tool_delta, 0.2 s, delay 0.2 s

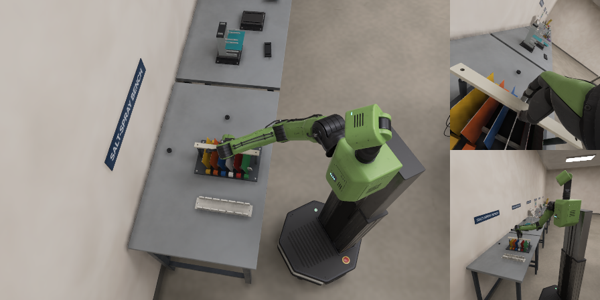R -126 1728 884, -5 100 2, 17 -1 99, 21, tips 15 28 125, 21 64 125, 4 65 125, -13 64 121. Base. Camera 1881, -7 89 45, 100 8 0

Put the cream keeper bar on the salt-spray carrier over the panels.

R500499509501500500485t502524492i499484494m500496499r500497499 B500500500
